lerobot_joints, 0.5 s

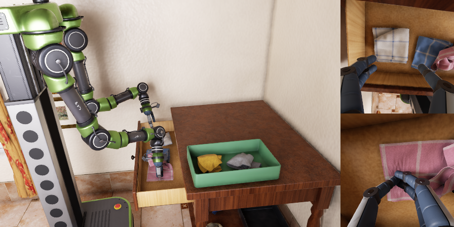R joints -30 9 67 -30 -100 -51, 436 -72 635, 1 3 -100, 13 99 3, 0, tips 0 -3 146, 12 3 147, -12 3 147. L joints 23 -5 104 42 -106 67, 442 286 762, 21 -2 -98, -8 -100 0, 90, tips 0 54 146, 12 -53 147, -12 -52 147. Torso joints 601. Base. Camera 363 -1187 1542, 12 89 -43, 99 -16 -5
{"right_j1.pos": -30.4, "right_j2.pos": 9.3, "right_j3.pos": 66.8, "right_j4.pos": -30.0, "right_j5.pos": -100.5, "right_j6.pos": -50.9, "right_grip.pos": 0, "right_thumb_x.pos": 0.0, "right_thumb_y.pos": -3.1, "right_thumb_z.pos": 145.6, "right_index_x.pos": 11.5, "right_index_y.pos": 3.2, "right_index_z.pos": 147.3, "right_middle_x.pos": -11.5, "right_middle_y.pos": 3.4, "right_middle_z.pos": 147.4, "left_j1.pos": 23.3, "left_j2.pos": -4.9, "left_j3.pos": 103.6, "left_j4.pos": 41.9, "left_j5.pos": -105.8, "left_j6.pos": 66.7, "left_grip.pos": 71, "left_thumb_x.pos": 0.0, "left_thumb_y.pos": 54.2, "left_thumb_z.pos": 145.6, "left_index_x.pos": 11.5, "left_index_y.pos": -52.5, "left_index_z.pos": 146.9, "left_middle_x.pos": -11.5, "left_middle_y.pos": -52.3, "left_middle_z.pos": 146.9, "t1.pos": 600.7, "forward.pos": 0.0, "left.pos": 0.0, "turn_left.pos": 0.0}

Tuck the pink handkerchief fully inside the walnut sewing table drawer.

{"right_j1.pos": -30.5, "right_j2.pos": 9.2, "right_j3.pos": 66.4, "right_j4.pos": -29.9, "right_j5.pos": -100.2, "right_j6.pos": -50.5, "right_grip.pos": 0, "right_thumb_x.pos": 0.0, "right_thumb_y.pos": 25.4, "right_thumb_z.pos": 125.7, "right_index_x.pos": 11.5, "right_index_y.pos": -21.6, "right_index_z.pos": 132.5, "right_middle_x.pos": -11.5, "right_middle_y.pos": -21.5, "right_middle_z.pos": 132.4, "left_j1.pos": 23.4, "left_j2.pos": -5.0, "left_j3.pos": 103.9, "left_j4.pos": 41.9, "left_j5.pos": -105.9, "left_j6.pos": 66.7, "left_grip.pos": 71, "left_thumb_x.pos": 0.0, "left_thumb_y.pos": 54.0, "left_thumb_z.pos": 145.9, "left_index_x.pos": 11.5, "left_index_y.pos": -52.4, "left_index_z.pos": 147.0, "left_middle_x.pos": -11.5, "left_middle_y.pos": -52.7, "left_middle_z.pos": 146.9, "t1.pos": 600.5, "forward.pos": 0.1, "left.pos": 0.0, "turn_left.pos": 0.0}
